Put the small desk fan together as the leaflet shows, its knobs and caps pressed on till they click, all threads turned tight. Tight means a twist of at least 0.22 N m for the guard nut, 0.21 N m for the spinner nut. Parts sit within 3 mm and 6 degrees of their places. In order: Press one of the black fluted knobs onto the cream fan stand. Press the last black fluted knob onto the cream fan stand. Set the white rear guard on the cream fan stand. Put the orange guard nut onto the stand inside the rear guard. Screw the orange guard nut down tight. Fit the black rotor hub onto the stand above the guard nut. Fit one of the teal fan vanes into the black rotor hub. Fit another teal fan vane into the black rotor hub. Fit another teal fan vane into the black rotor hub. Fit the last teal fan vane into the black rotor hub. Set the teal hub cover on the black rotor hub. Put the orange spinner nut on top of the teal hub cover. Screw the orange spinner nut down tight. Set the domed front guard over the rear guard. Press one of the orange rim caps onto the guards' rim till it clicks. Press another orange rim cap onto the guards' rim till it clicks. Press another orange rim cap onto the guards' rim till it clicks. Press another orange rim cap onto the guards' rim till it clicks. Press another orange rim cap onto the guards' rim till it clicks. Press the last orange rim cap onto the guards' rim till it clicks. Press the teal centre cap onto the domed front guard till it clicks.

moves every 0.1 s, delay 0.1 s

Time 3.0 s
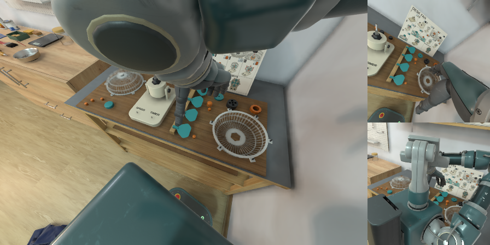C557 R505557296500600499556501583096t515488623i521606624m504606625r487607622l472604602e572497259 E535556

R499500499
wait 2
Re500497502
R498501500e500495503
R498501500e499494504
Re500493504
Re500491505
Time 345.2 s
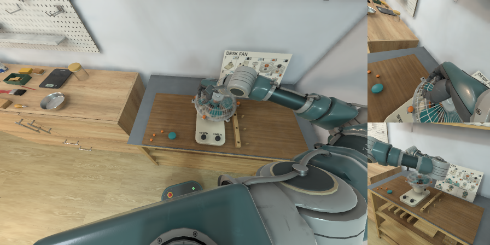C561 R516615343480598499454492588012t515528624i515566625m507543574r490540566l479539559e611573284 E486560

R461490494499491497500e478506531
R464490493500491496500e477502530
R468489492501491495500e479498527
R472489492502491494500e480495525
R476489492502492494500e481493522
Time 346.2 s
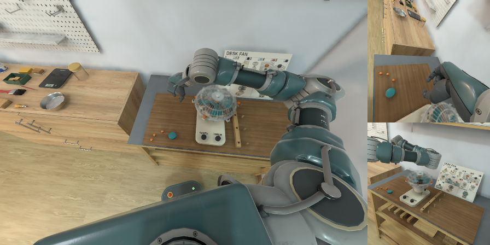C561 R491606337499600499432500573012t515528624i515566625m507543574r490540566l479539559e590570309 E486560

R496498497
R497498498500499500500
hold
hold
hold
R495506497501498500500t500498500i499502500
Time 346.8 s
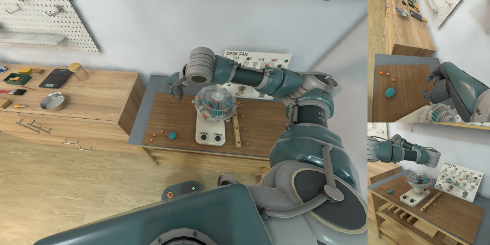C561 R490605337500600500431500572012t515528624i515566625m507543574r490540566l479539559e589569310 E486560

R490515496501495500500
R485529495500493500500i500502500
R482540495501492501500
R481547494501491501500
R481548493501491501500
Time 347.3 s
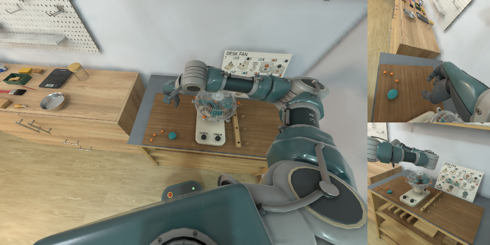C561 R483619335499600501423499564015t515526624i515568626m507543574r490540566l479539559e585578310 E486560

R481548493501491501500e488522499
R481548494501491501500e487521499
R480548494501491501500e486521499
R481547494501491501500
R482546494502491501500
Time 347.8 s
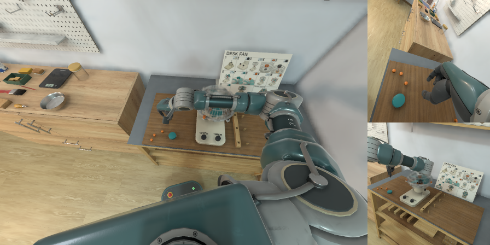C561 R472647332497600501413497548015t515526624i515568626m507543574r490540566l479539559e577590310 E486560

R483545494501491501500
R485539495501493501500
R487531496501494501500
R490521496501496501500
R494514497500498501500
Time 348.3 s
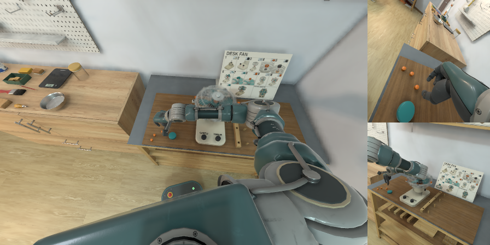C561 R465666331495600502407495537015t515526624i515568626m507543574r490540566l479539559e569599309 E486560

R497507498500499501500
hold
hold
hold
hold
R500507499
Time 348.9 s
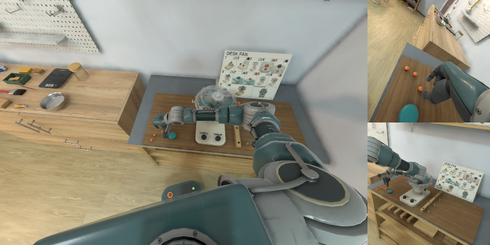C561 R464668330494600502407494536015t515526624i515568626m507543574r490540566l479539559e568599308 E486560

R501515499
R501519499
R500517498e495504499
R499513499
R499509499
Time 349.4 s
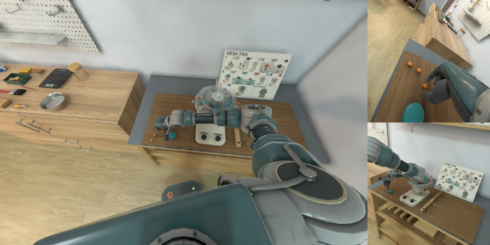C561 R464677330494600502407494536015t515526624i515568626m507543574r490540566l479539559e567602307 E486560

hold
R500503498
hold
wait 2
R500501499t501504501i500495500
R500499498t501504500
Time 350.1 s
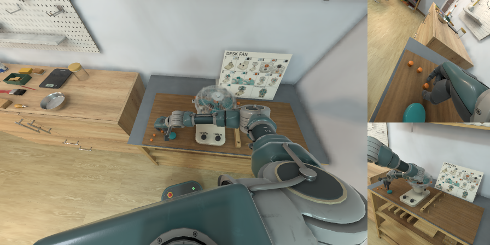C561 R464677330494600502407494536014t514526624i515568626m507543574r490540566l479539559e566602307 E486560

Rt501505500i500495500
Rt500506500i500494500
Ri500494500
Rt500504500i501494500
Rt500506500i501494500
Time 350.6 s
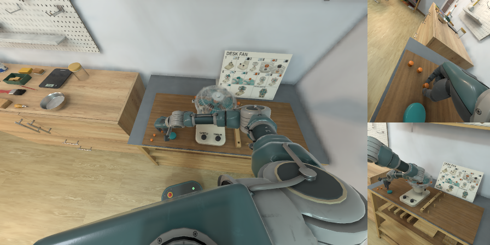C561 R464677330494600502407494536004t515532625i516559626m507543574r490540566l479539559e567602307 E486560

Rt501504499i501496499
Rt501509497i501492497m500500498r500501498l500500499
Rt502514495i502487495m500500497r500500497l501500497
Rt501514495i502487495m500500497
Rt501514496i502486495m500500497r500500497
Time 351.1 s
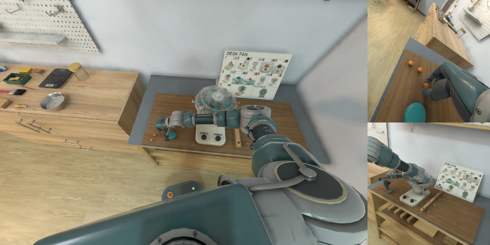C561 R464677330494600502407494536001t515534624i516558626m507543571r490540563l479539557e567602307 E486560

R499497499t501513496m500500497r500500497l500500498
R500493499m500500497l500500498
R505485499501498500500m500500497r500500497l500500498
R512476499501496500500m500500497l500501498
R524468499500494500500
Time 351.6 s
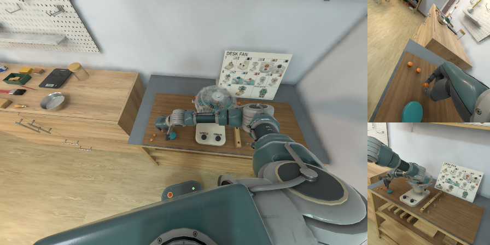C561 R467671330494600503406493534002t515534624i516557626m507544567r490540559l479540554e571599308 E486560

R534463499499492499500m500500497r500501498l500501498
R540462498499490499500
R541462498499489500500
R542463498499489500500m500501498r499501499l500501498
R542462498500490500500
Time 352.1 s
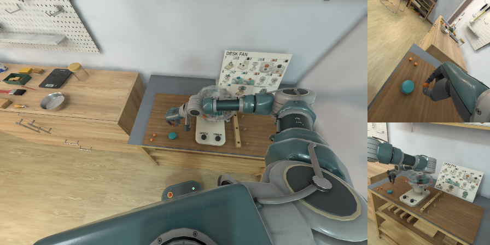C561 R488651330494600502402494516002t515534624i516557626m507544564r490541557l478541552e590578307 E486560

R541462498500490500500
R541463498499489500500r500501499
R542464498499488499500
R543464498499488499500
R545467498499488500500
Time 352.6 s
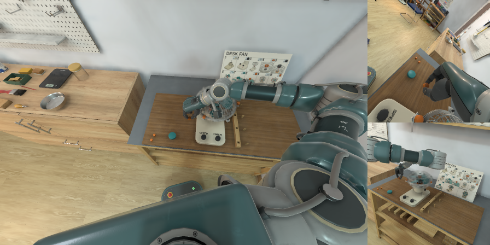C561 R511632330494600501400494496002t515534624i516557626m507545563r490542556l478542551e606565294 E486560

R548471498499488500500
R551477499499487500500
R552482499499487499500
R553490498499486499500
R553497498499486499500
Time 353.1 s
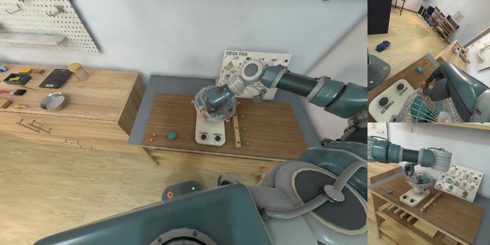C561 R538621330494600499404494473002t515534624i516557626m507545563r490542556l478542551e615559280 E486560

R547505499499488500500
R538510499500491500500
R522513499500494499500
R508513498
R501510499
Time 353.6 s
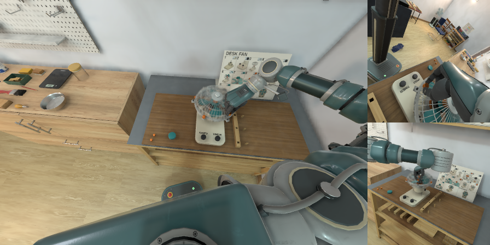C561 R554626330494600498409494460002t515534624i516557626m507545563r490542556l478542551e617559276 E486560

R500506499
R499504499
R499503498
hold
R499501499
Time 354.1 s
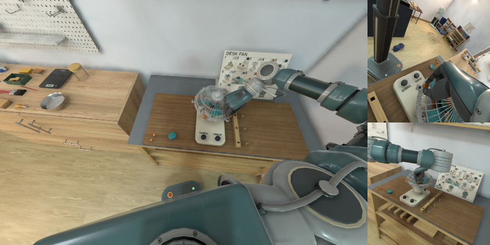C561 R554628330494600498409494460002t515534624i516557626m507545563r490542556l478542551e617559277 E486560

hold
hold
hold
R501502497
R502506495
R501508495
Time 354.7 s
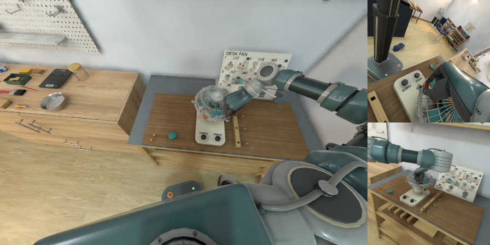C561 R555630330494600498409494460002t515534624i516557626m507545563r490542556l478542551e617559276 E486560

R500508497
R499508499
R499507499
hold
hold
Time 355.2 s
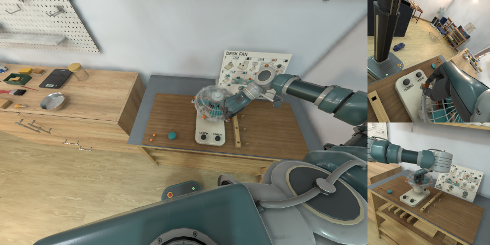C561 R555634329494600498409494460002t515534624i516558626m507545563r490542556l478542551e616560277 E486560

hold
hold
hold
hold
R499500499t502510497i502490496r500501500
R499501499t501503499i501496499r500501500
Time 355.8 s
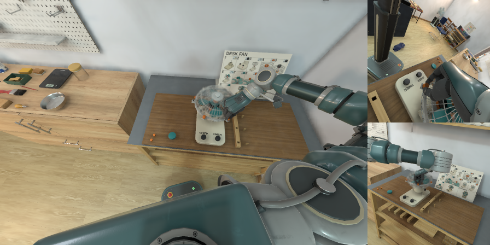C561 R555634329494600498409494460002t515534624i516558626m507545563r490542556l478542551e616560277 E486560

Rt500499500i500501500r500499500
Rr500499500
R499496498t499498500i499502500
R499492498500500499500t500498500i500502500
R499491498501500497500t500495500i499506500m500500502r500500501l500499501
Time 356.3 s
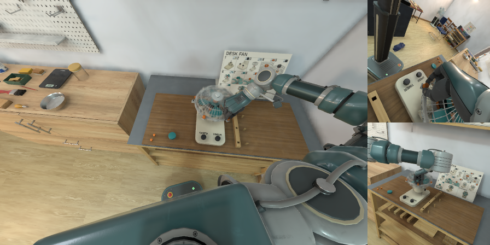C561 R555633329495600498409494460006t515531624i515560626m507545563r490542556l478542550e617560277 E486560

R499493498502500496500t500496500i499505500r500498503l500499503
R498494498502500497500t500498500m500499507r500499506
R499496498501500498500m499499504l501499506
R499497498t500501500m499499507r500500503l501500504
R499498498500500499500m499500505r500500502l500500502
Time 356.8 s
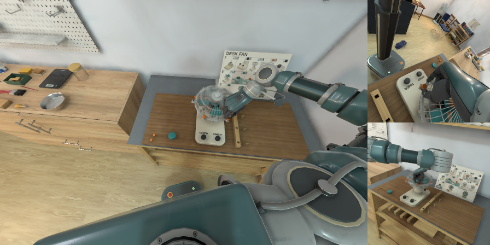C561 R555630329500600500409500460011t515528624i515566626m506543569r490541562l478540556e617559276 E486560

Rm500500505r500500502l500500502
Rr500500502
Rt500503500i501495500r500500503l501499503
Rt500505500i501493500
Rt500505500i501493500
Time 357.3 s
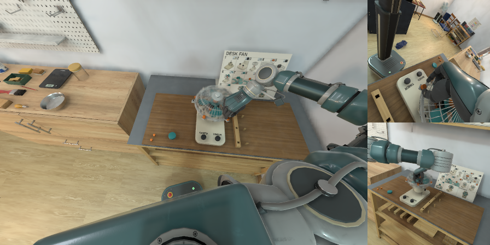C561 R555630329500600500409500460005t515532624i516561626m506543574r490540566l479539559e617559276 E486560

R499500499t500505500i501493500
Rt500505500i501493500
Rt500505500i501493499
Rt500505500i501494499
Rt500505500
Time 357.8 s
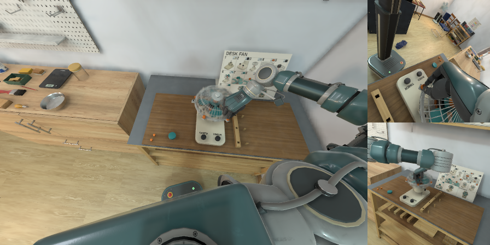C561 R555630329500600500409500460000t515539625i517552626m506543574r490540566l479539560e617559276 E486560

Rt500505500
R500502499t500506498i500493498
R500506499t501513495i502486495m500500498r500500497l500500498
R499507498t501505498i501494498m500500497l501500497
R499508498t501508497i502491497m500500497r500500497
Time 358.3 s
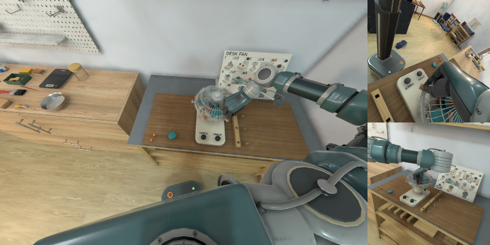C561 R555632329500600500408500460000t515540625i517550625m506543572r490540564l479539558e617560276 E486560

R500508499m500500497r500500497l500500498
Rr500501498l500501498
hold
hold
R501502498t500507498i500495498r500500501l500500501
R501498498t500500499i499503500m500500502r500500502l500500502
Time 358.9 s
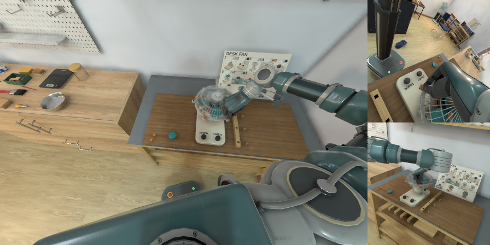C561 R555632329500600500408500460000t515539625i518550625m506543569r490541561l479540555e617560277 E486560

R500497498t500492500i497515502m500500504
Rt500490500i497518502m500500505r500500502l500500502
R498498498i498517501r500500502l500500502
Rt500495500i499512499
R499501499500500501500i500503498r500500502l500499501
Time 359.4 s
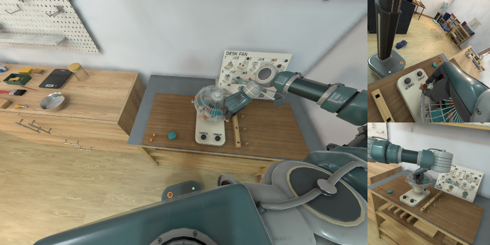C561 R555631329500600500409500460009t515530625i515564628m506543574r490541564l479540558e617559276 E486560

R500503500499500503500i500500499r500499501
R500504500498500504500i500498499r500499501
R499504499499500503500
R499505499500500502500l501500501
R499507498e499499504
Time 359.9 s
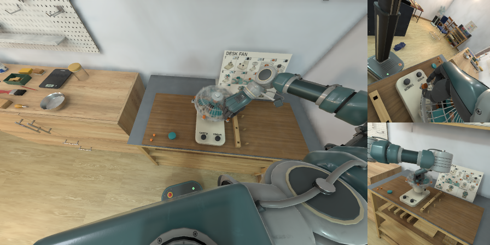C561 R555633329495600498409495460010t515529624i515565625m506543574r490540566l478539559e616560276 E486560

R499505498
R499501499500500500500
hold
hold
Rt500503500i500498500
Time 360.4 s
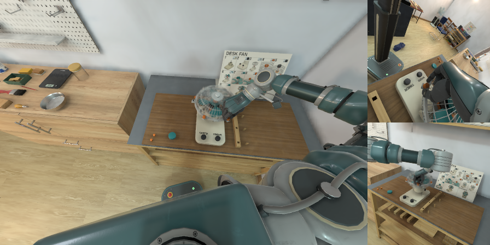C561 R555635329495600498409494460010t515529624i515564625m506543574r490540566l479539560e616560277 E486560

Rt500505500i500496500
Rt500505500
Rt500505500i500496500
Rt500500499i500496500
Rt500499500i500496500
Rt501506498i501495498m500500499l500500499
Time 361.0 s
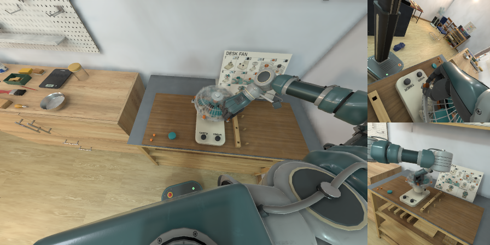C561 R555635329495600498409494460004t515532624i516559626m506543574r490540566l479539560e616560277 E486560

Rt501513496i501491496m500500497r500500497l500500497
Rt502519494i503487494
R499497499t501517495i502487495m500500497r500500497
R499495499t502515495m500500497r500500497l501500497
R499495498i502486495m500500497
Rm500500497r500500497
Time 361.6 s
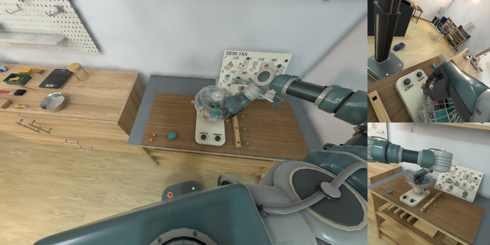C561 R555634329495600498409494460002t514535624i516559625m506544570r491540562l479539556e616559277 E486560

Rm500500497r500500497l500500498
hold
Rt503515495m500500497r499501497l500500498
hold
Rm500500497l500501498
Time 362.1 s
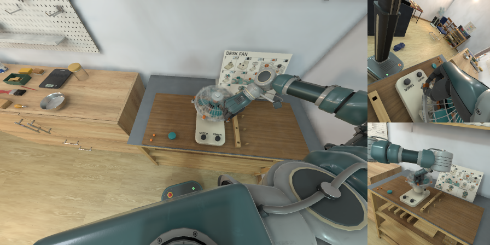C562 R555634328495600498409494460002t515535624i516559625m507544565r490540557l479539552e616559276 E486560

hold
Rt502512497i501490497r500501499
R499496499t500504499i500497499m500500501r500501500l500500501
Rt500499500i500501500r500500501l500499501
Rt500499500i500501500r500499501
Rt500498500i500502500
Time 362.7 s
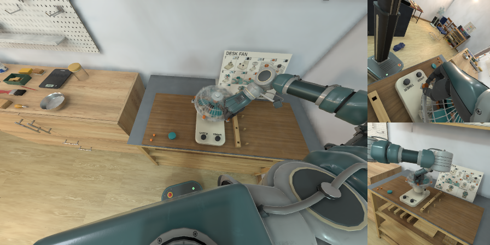C561 R555633329495600498409494460005t514533625i516561625m507544565r490541558l478540552e616559277 E486560

Rt500498500i500502500
Rt501494500i500506500m500500502r500500501l501500501
Rt501494500r500500503l501500503
Ri499505500m500498504r500499504l501499503
Rm500498504l501499503
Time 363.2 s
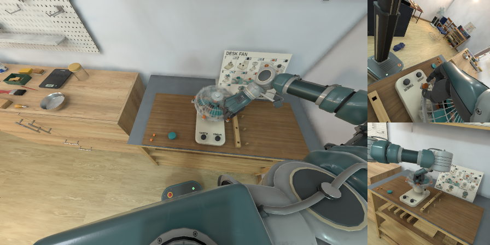C561 R555633329495600498409494460014t515526625i516567625m507543567r490540560l479539555e616559277 E486560

Rm500500506r500501504l500501503
Rm500500503r500501504l500501503
Rm500500502l500500503
Rm499501502r500500502l500500502
hold
R499497498
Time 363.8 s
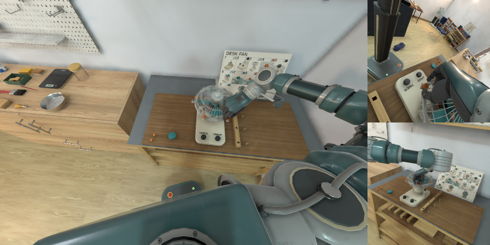C561 R555633329495600498409494460015t515526625i515568625m506543573r490540566l479539559e616559277 E486560

R499494498
R499491499
R498487499
R495481499500501500500
R488477498500503500500
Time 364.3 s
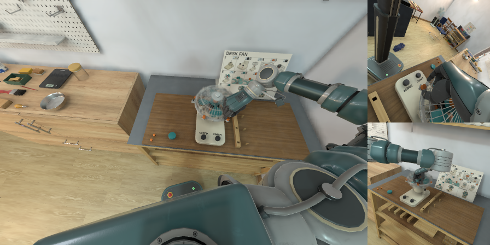C561 R555629329495600498409494460015t515526625i515568625m506543574r490540566l479539560e617558276 E486560

R472480498500508500500
R456486498500512500500
R448496498500514500500
R446503498501515501500
R447509497501516501500
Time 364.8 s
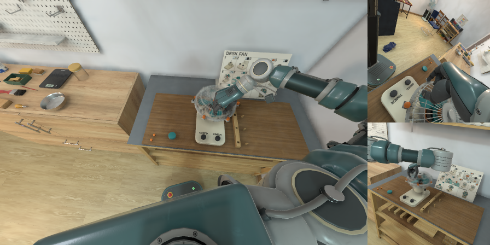C561 R536622328495600498403495477015t515526625i515568625m506543574r490540566l479539560e615560281 E486560

R448514496500516500500e488506522
R449519496500515500500e483507527
R450523498501514500500
R452527497501514500500
R454529497501514501500
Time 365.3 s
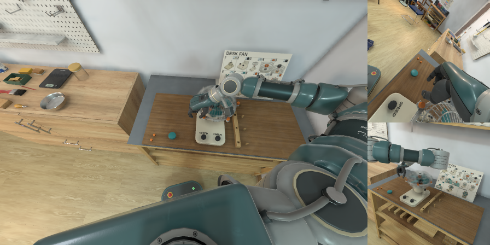C561 R509632327495600500400495505015t515526625i515568625m506543574r490540566l479539560e605565295 E486560

R454529496501513501500
R454530496501513500500
R454530497501513500500
R454530497502513500500
R454531497502513500500
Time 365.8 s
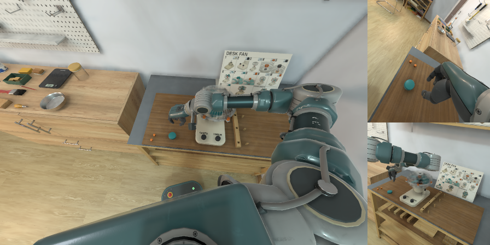C561 R484647326494600501405494529015t515526625i515568625m506543574r490540566l479539560e587581307 E486560

R454531497501514500500
R455530497501514500500
R457529497501513499500e457537499
R463526498501511499500e461530498
R469521498502509500500e467524495
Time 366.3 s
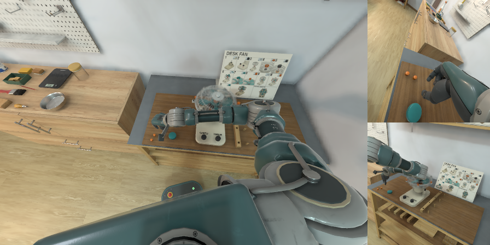C561 R461662324495600502414495551015t515526625i515568625m506543574r490540566l479539560e565602308 E486560

R478515498501507500500
R486509498501504500500
R494505499501502500500
R498502499
hold
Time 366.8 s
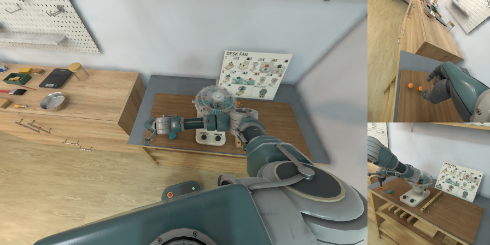C561 R453668324495600504419494559015t515526625i515568625m506543574r490540566l479539560e558607307 E486560

hold
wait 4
R500500500
hold
hold
hold
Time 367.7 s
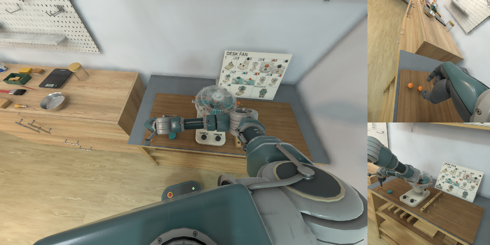C561 R453668325495600504419494559015t515526625i515568625m506543574r490540566l479539560e558607307 E486560

R500508498
R500515498
R500518497
R499517498
R499513498
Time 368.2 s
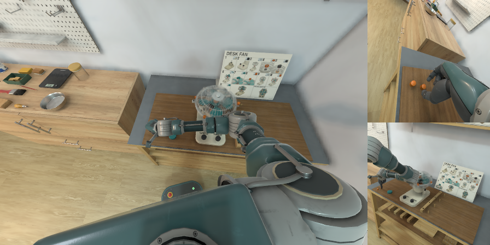C561 R453675324495600504419494559015t515526625i515568625m506543574r490540566l479539560e557610304 E486560

R499509499
hold
hold
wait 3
R500501499t500505500i500496500
R500499498
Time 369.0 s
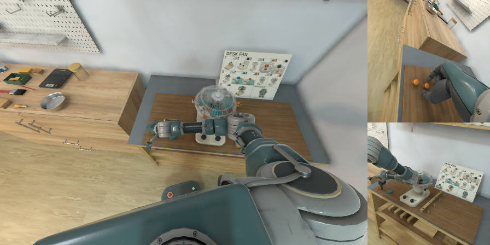C561 R453677324495600503419494559015t515525624i515568625m506543574r490540566l479539560e556611304 E486560

Rt500506500i500496500
Rt500505500i500495500
Rt500505500
Rt500505500i500495500
Rt500505500i500495500
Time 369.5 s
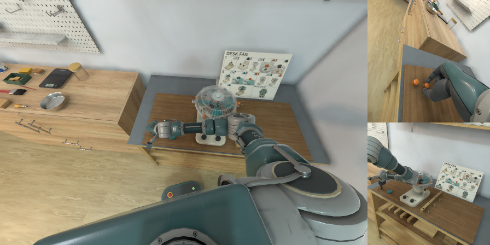C561 R453677324495600504419494559005t515533625i515562626m506543574r490540566l479539560e557611304 E486560

Rt500501499i500498499
Rt501506498i501494498m500500499r500500499l500500499
Rt501511496i502490496m500500497r500500497l500500497
Rt501514495i502488496l501500497
Rt501513496m500500497r500500497
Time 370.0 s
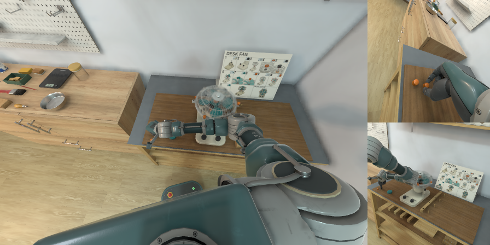C561 R453677324495600504419494559002t515535624i516560625m506544572r490540564l478539558e557611304 E486560

R500497499m500500497r500500497l501501498
R500494499m500500497l500500498
R503486502500502500500m500500497r500500497l500500498
R509479505500505500500m500500497r500500497l500500498
R519473510500510500500e517489505
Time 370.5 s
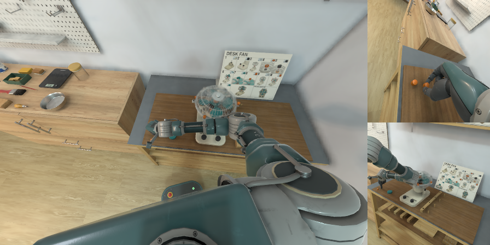C561 R455671325495600504421494562002t515535624i516560625m506544568r490540559l479540554e559609304 E486560

R528470515500515499500m500500497r500501498l500501498
R533470518500517499500
R534471519500517500500m500500497r499501498l500501498
R534471519500517500500
R534471519500518500500
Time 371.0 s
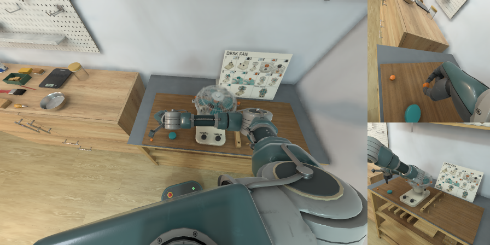C561 R470657334496600505440494580002t515535624i516560625m506544564r490541557l478541552e572603304 E486560

R534471519501518499500m500501499r500502499l500501499e520485500
R535472518501518499500e519483501
R534471519500518500500
R534471519500517500500
R534471519500517499500
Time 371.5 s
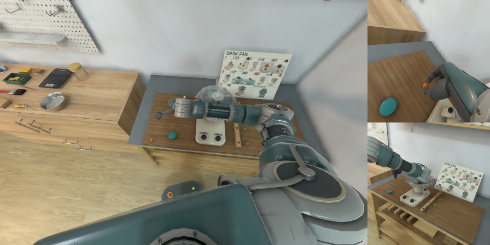C561 R489642345498600506470494595002t515535624i516560625m506545563r490543556l478542551e582595304 E486560

R534472518500518499500
R533473518500517500500
R532475517500516500500
R528480515500514499500e510486500
R522486512500512499500
